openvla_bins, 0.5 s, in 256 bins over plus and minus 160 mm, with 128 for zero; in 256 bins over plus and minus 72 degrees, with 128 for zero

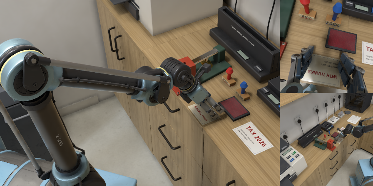R 250 41 1501, 56 42 72, 42 60 -68, 77. Camera 1911, -8 -72 -69

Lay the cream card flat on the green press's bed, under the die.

107 137 122 128 128 128 162
